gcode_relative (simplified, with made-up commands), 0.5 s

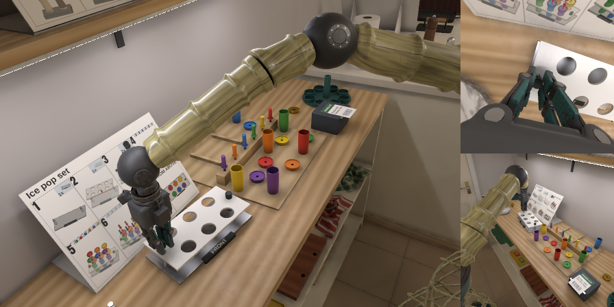R 884 221 957, 0 0 -100, -40 -92 0, 16. Base. Camera 492 711 1616, 29 -76 -58, -95 -30 -8

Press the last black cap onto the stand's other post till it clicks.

G91 G1 X0.1 Y0.0 Z-11.1 A0.0 B0.0 C0.0 S0.0
